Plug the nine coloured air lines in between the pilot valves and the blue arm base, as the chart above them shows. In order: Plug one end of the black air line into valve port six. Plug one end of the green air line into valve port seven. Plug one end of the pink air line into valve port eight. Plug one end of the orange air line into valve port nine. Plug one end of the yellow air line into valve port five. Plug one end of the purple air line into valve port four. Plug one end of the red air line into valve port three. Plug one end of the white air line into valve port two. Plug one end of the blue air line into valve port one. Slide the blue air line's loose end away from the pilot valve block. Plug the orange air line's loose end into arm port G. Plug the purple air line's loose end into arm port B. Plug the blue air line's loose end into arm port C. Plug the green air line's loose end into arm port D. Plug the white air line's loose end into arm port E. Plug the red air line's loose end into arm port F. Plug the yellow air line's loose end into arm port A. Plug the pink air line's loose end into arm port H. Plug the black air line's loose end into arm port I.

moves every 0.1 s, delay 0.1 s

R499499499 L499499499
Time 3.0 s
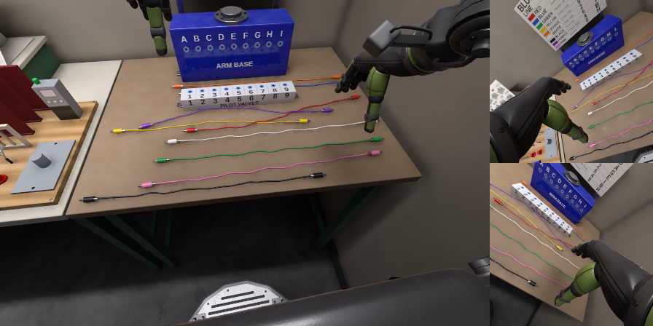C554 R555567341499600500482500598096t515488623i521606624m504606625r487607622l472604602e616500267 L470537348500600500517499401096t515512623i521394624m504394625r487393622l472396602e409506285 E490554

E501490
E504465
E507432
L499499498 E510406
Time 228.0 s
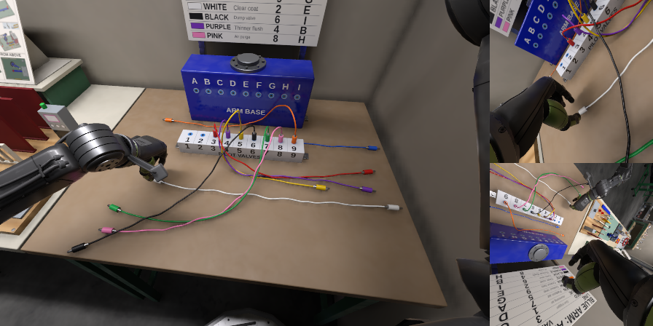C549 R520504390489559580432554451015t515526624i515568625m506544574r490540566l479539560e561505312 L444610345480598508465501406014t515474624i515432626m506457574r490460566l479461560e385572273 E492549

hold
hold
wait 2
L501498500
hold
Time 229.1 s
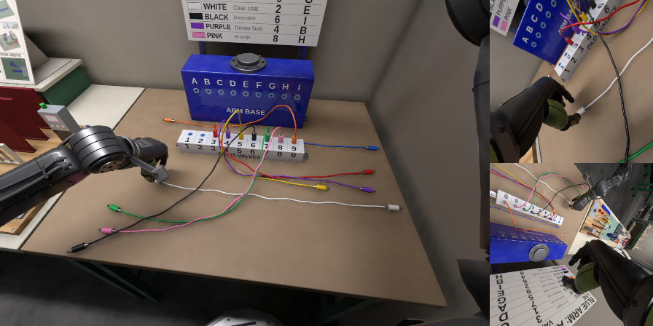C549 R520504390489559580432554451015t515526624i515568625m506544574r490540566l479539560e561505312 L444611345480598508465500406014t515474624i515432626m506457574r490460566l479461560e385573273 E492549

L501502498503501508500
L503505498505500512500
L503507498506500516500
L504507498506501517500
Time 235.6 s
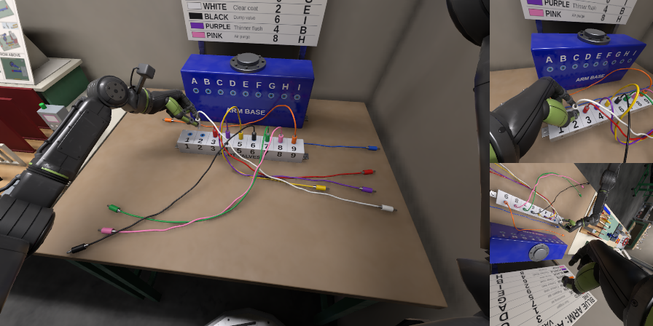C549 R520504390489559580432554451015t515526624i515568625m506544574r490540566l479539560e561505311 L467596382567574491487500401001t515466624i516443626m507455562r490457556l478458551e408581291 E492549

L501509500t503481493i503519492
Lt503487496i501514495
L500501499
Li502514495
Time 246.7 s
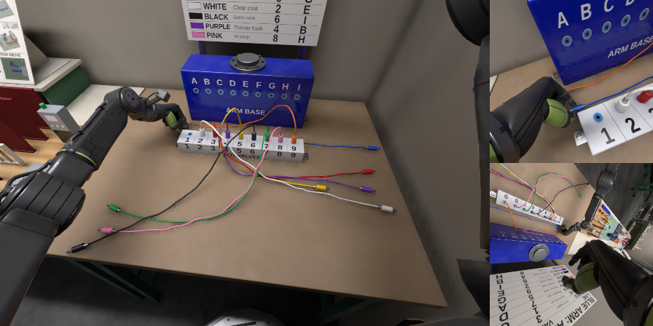C549 R520503390489559580432554451015t515526624i515568625m506544574r490540566l479539560e560504311 L452619396541591495488500401000t515466624i517445625m506457569r490460561l479460555e420577300 E492549

L500499499
L498498500t504471488m500500497r500499497l500499498
L494495500500500501500
L486492502501501504500t504474490i505524489m500500497r500499498l500499498
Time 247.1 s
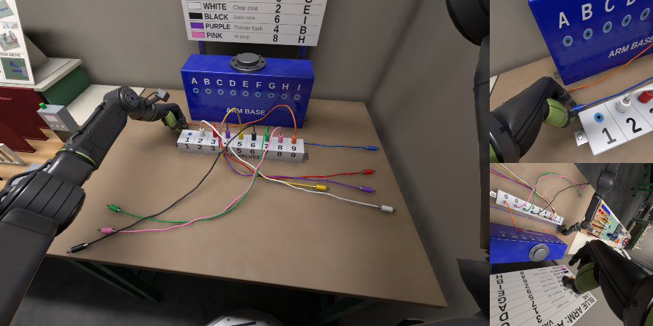C549 R520503390489559580432554451015t515526624i515568625m506544574r490540566l479539560e560504311 L452619397541591495488500401000t515466624i517445625m506457566r490459558l478459553e420576300 E492549

L478490504502503507500t503483494i503516493m500499498r500499498
L472491505502505511500t502487496i502513495m500499498l500499499
L470494505502505514500m500499499r500499499
L473498504502505513500m500499499r500498500
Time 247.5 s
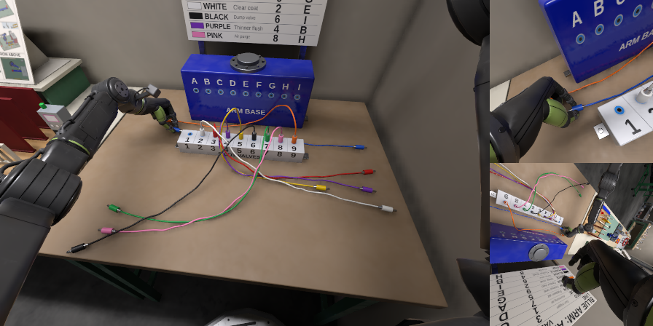C549 R520503390489559580432554451015t515526624i515568625m506544574r490540566l479539560e561504311 L441617399529595495483500402002t515467624i516444626m506456563r490458556l478458551e421571302 E492549

L478501503502504510500t503483495i503516494
L486502501502502506500t503484495i503514495
L493502499t503486495i502513495
L497501497500500501500
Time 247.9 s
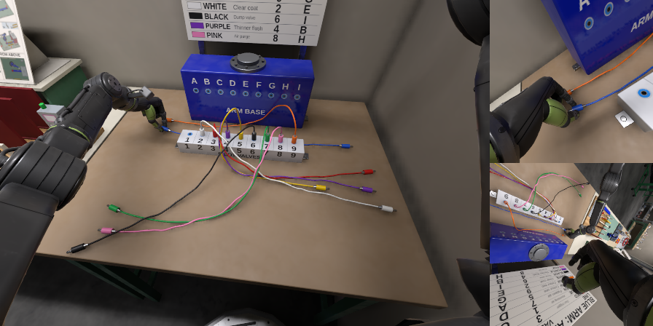C549 R520503390489559580432554451015t515526624i515568625m506544574r490540566l479539560e561504311 L433618401517598497478500402002t515467625i517444626m506455562r490457556l478458551e425564304 E492549

L500499497500500501500
L501498497
hold
hold
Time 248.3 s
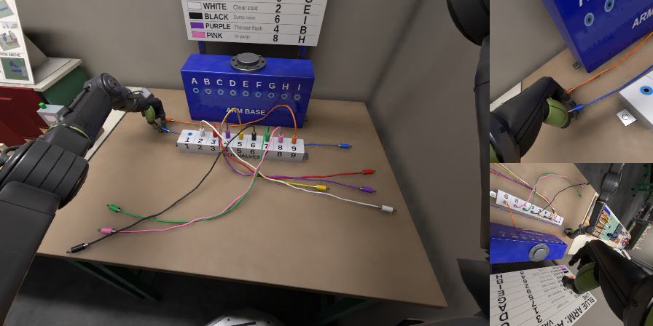C549 R520503390489559580432554451015t515526624i515568625m506544574r490540566l479539560e561504311 L432618401516599496478500402002t515467624i516445626m506455562r490457556l478458551e426564305 E492549

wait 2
Lt501493498i501506498
Lt499500500i500501500
Lt500502500i500498500
Lt500504500i499496500
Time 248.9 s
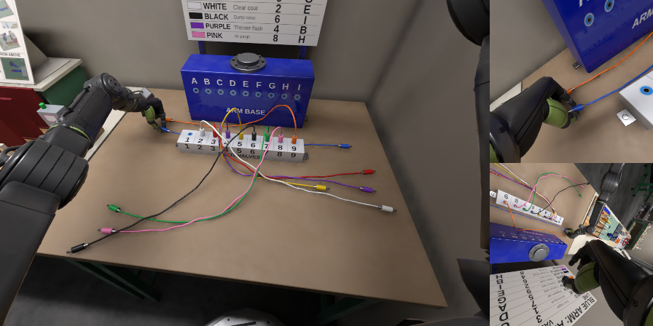C549 R520503390489559580432554451015t515526624i515568625m506544574r490540566l479539560e561504311 L432618401516599496478500402004t515468624i516444626m506455562r490457556l478458551e426564305 E492549

Lt501508500i499488499m500500502r500501502l500501501
Lt500507500m500503504r500502505l501503503
Lt500502500i499493500m500501505r500501504l500501504
Li500498500m500501508r500503504l500501503
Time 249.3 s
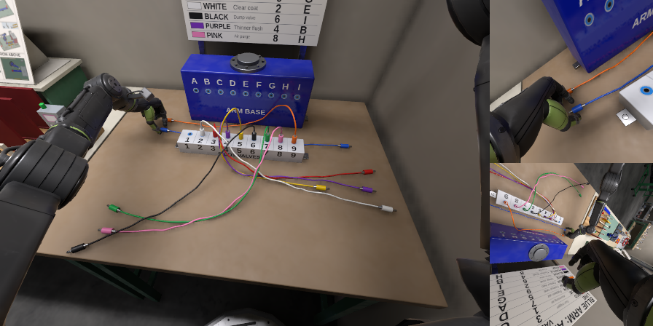C549 R520503390489559580432554451015t515526624i515568625m506544574r490540566l479539560e561504311 L432618401516599496478500402016t515476624i515433625m507457565r490458559l478460553e426564305 E492549

L501496497r500502504l500499504
L501491497i500501500m500500505l501501504
L501484497500500501500l501501504
L503477497501500503500m500500502r500500502
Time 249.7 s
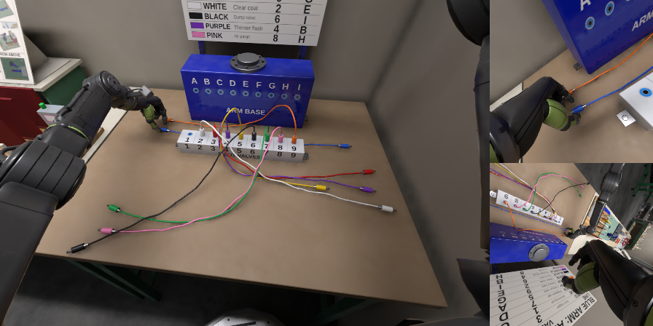C549 R520503390489559580432554451015t515526624i515568625m506544574r490540566l479539560e561504311 L432616401516599496478500402015t515474624i515432625m507457572r490460564l479460558e425564305 E492549

L506475496502500508500e483499494
L508480495503500513500
L509486495504500516500r500499501
L508491497504500517500
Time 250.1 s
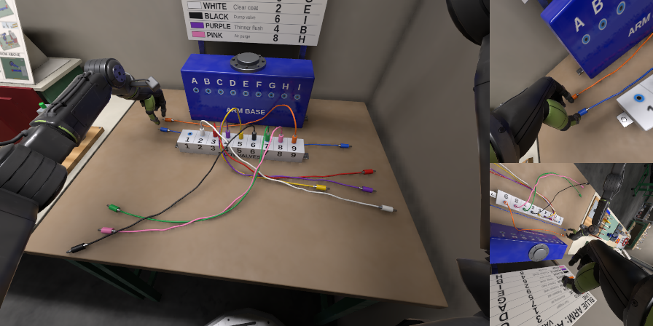C549 R520503390489559580432554451015t515526624i515568625m506544574r490540566l479539560e561504311 L434607400502600500478500402014t515474624i515432625m507457574r490460565l479461559e418564302 E492549

L506498498504500516500
L505506498503500512500
L503512498501500508500
L501512498
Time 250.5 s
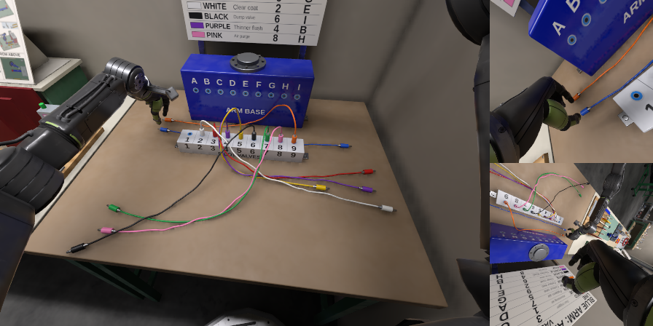C549 R520503390489559580431554451015t515526624i515568625m506544574r490540566l479539560e560504311 L435608400481598505478500402014t515474624i515433625m507457574r491460566l479461559e416564301 E492549

L500508498
hold
hold
hold
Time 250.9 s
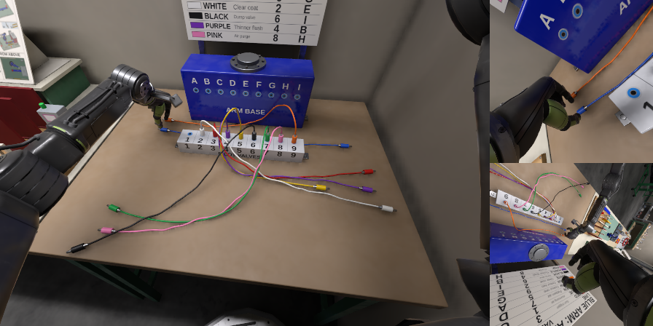C549 R520503390489559580432554451015t515526624i515568625m506544574r490540566l479539560e560504311 L435611400479598504478500402014t515474624i515433625m507457574r491460566l479461559e417566301 E492549

hold
L501501499502501504500
L502504498503501509500
L502507497503501513500
L502507498504501517500
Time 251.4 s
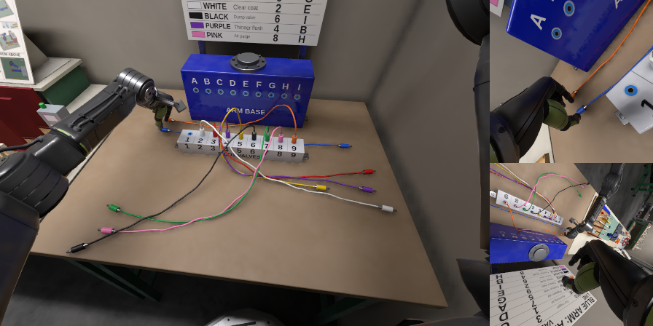C549 R520503390489559580432554451015t515526624i515568625m506544574r490540566l479539560e560504311 L435613400471595507477500403014t515474624i515433625m507457574r491460566l479461559e417567301 E492549

L503509498505501518500
L503510498505501518500
L502512498504500517500
L503513498503500515500
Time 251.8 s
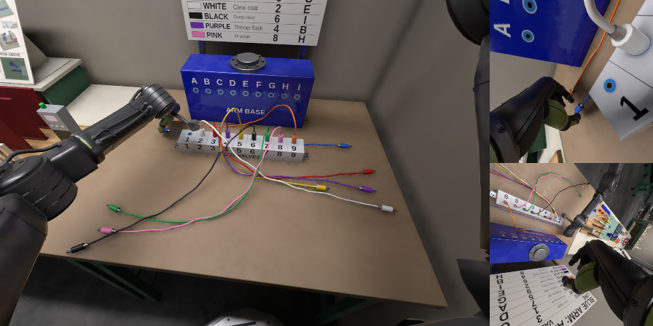C549 R520503390489559580432554451015t515526624i515568625m506544574r490540566l479539560e560504311 L435617400448584514476501403014t515474624i515433625m507457574r491460566l479461559e419569301 E492549

L502511498502500509500
L501506499501500504500
L499504498e503499501
hold
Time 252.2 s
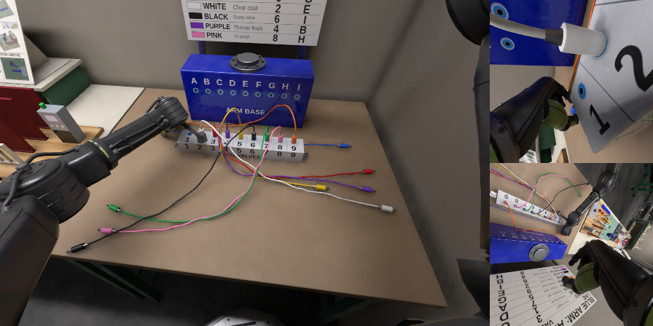C549 R520503390489559580431554451015t515526624i515568625m506544574r490540566l479539560e560504311 L436620400438577516476500403014t514474624i515433625m507457574r491460566l479461559e423572302 E492549

hold
Lt502500500
hold
L499501499i501500500
L499499499t503499500
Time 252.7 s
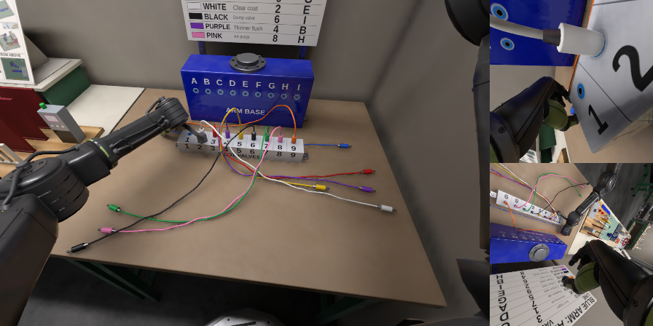C549 R520503390489559580431553451015t515526624i515568625m506544574r490540566l479539560e560505312 L436620400438577516476501403014t514474624i515433625m507457574r491460566l479461559e423571303 E492549

hold
hold
L499500498t501495500i500504500
hold
Lt500495500i500505500
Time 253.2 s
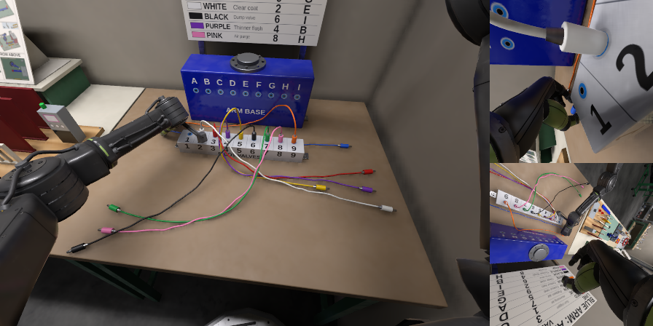C549 R520503390489559580432554451015t515526624i515568625m506544574r490540566l479539560e560504311 L436620400438577515476500403013t515473624i515433625m507457574r491460566l479461559e423571302 E492549

Lt500495500i500505500
Li500505500
Lt501496500i501506500
L499500498t500496500i501507500
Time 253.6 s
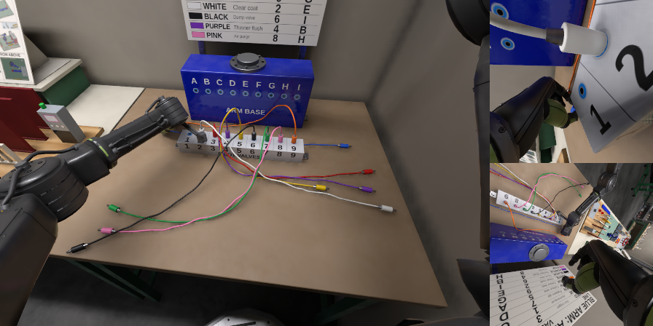C549 R520503390489559580432554451015t515526624i515568625m506544574r490540566l479539560e560504311 L436620400438577516476500403005t515467624i515437626m507457574r491460566l479461559e423571302 E492549

Lt500496500i501507499
Lt500496499i501508498
Lt502485494i503517493m500500498r500500498l500500498
Lt503475489i505526488m500500497r500500497
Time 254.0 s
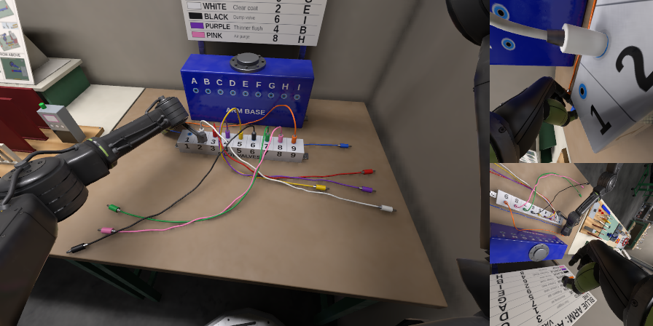C549 R520503390489559580432554451015t515526624i515568625m506544574r490540566l479539560e560504311 L436620400438577516476500403002t515466625i515441626m507457574r491460566l479461559e423571302 E492549

Lt504472487i506528486m500500497l501500497
Lm500500497r500500497
Lm500500497r499500497l501499497
Lt504474489m500500497
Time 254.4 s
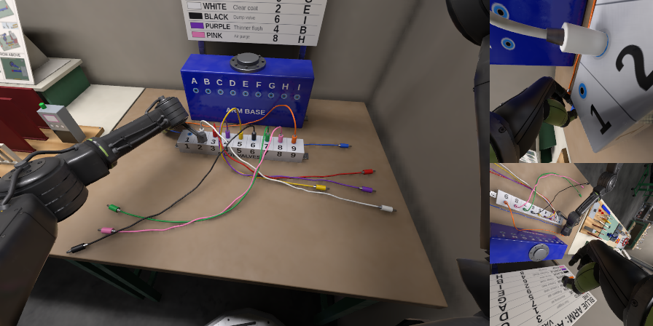C549 R520503390489559580432554451015t515526624i515568625m506544574r490540566l479539560e560504311 L436620400438577516476500403000t515464624i516442626m507457571r491460563l479461557e423571302 E492549

Lm500500497r500500497l500500498
Lm500500497l500500498
L499499498m500500497r500499497l500500498
L499495498
L499489498m500500497r500499498l500499498
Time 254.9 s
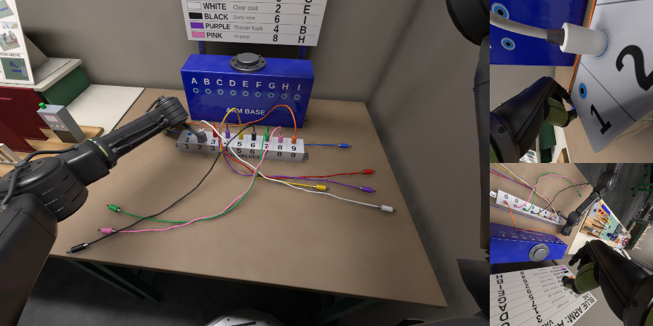C549 R520503390489559580431553451015t515526624i515568625m506544574r490540566l479539560e560504311 L436620400438577515476500403000t515464624i516442626m507456566r490460559l479460553e423571302 E492549

L500480496500500499500t503480492i504521491m500499498r500499498
L500475491500500497500t502488496i502513495m500499498
L501477479500499492500r499499499l500499499
L501482466500497488500t502487496i502515495r499498499
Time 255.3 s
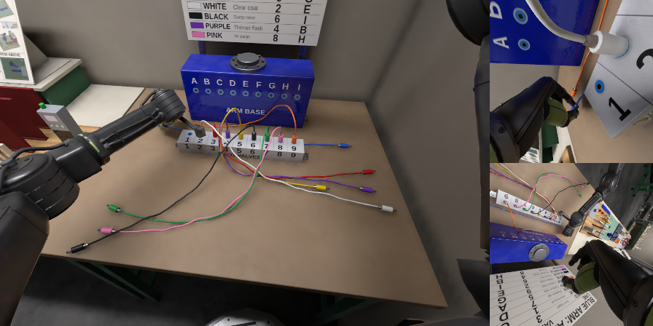C549 R520503390489559580432554451015t515526624i515568625m506544574r490540566l479539560e560504311 L436613398439578515476500403000t515464624i516442626m507456563r490458556l478459551e419568302 E492549

L501487455499496484500e461501479
L501490450498496482500t502483494i503518493e461503475
L502491452498496481500t503480493i504521492e464504473
L503492457498496480500t503478491i505523489
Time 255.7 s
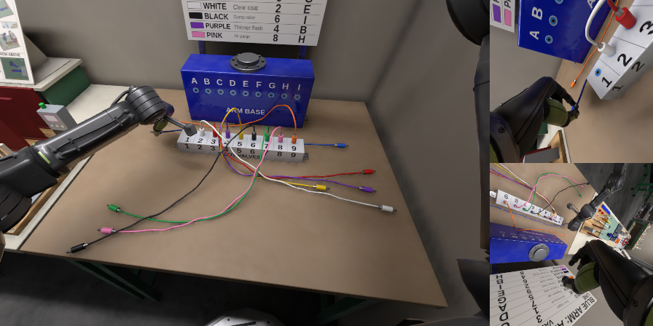C549 R520503390489559580432554451015t515526624i515568625m506544574r490540566l479539560e560504311 L437607381457589513481505402001t515464624i516442626m507455563r490457556l478458550e403568293 E492549

L505492469498496480500t503476490i504526488
L507492481498496481500t503474488i504529486
L508492489498497481500t503477490i505525489
L507492492499497480500t502485494i503517493m500499499
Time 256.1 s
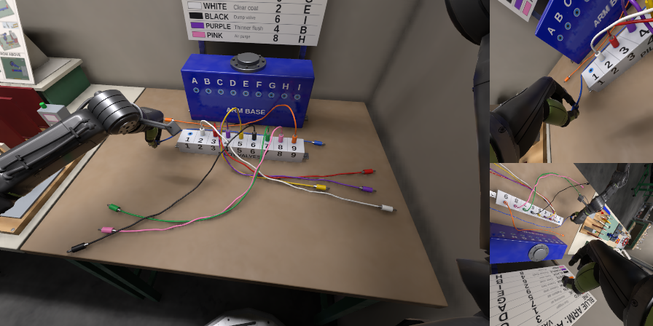C549 R520503390489559580432554451015t515526624i515568625m506544574r490540566l479539560e560504311 L440604368483598510488508401000t516464624i516442626m507455563r490457556l478458550e393570284 E492549

L508492493499496480500t501489497i502514495
L508492493499496481500
L508492493499496481500
L507492493499496481500i502513495m500500501
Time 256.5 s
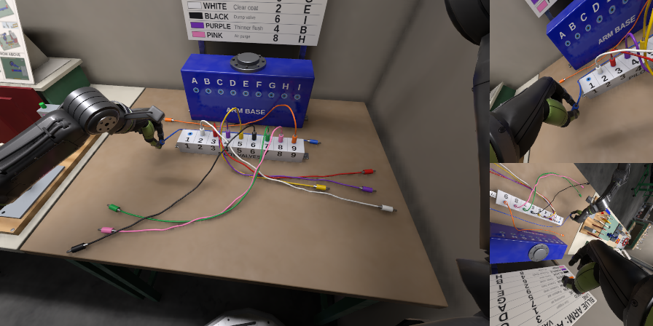C549 R520503390489559580432554451015t515526624i515568625m506544574r490540566l479539560e560504311 L444601365511599508496509400001t515465624i516442626m507454562r490457556l478458550e390573279 E492549

L508492493499497481500
L508493495499497481500
L509494503499497481500t502487495e499506495
L510493514499496481500
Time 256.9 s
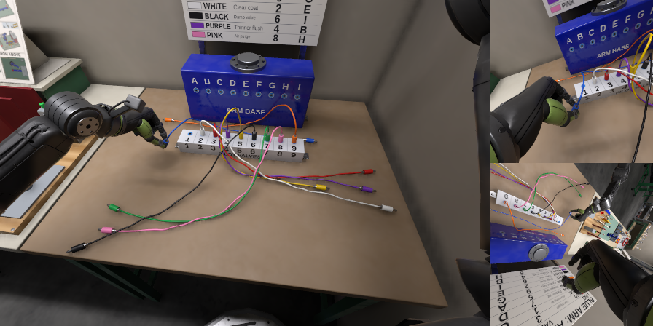C549 R520503390489559580432554451015t515526624i515568625m506544574r490540566l479539560e560504311 L448598362538592508503507400001t515465625i516442626m507455563r490457556l478458550e387576274 E492549

L512493525499496481500
L514494533499496481500
L514495536500496482500
L513497534500497484500t502484494i503516494
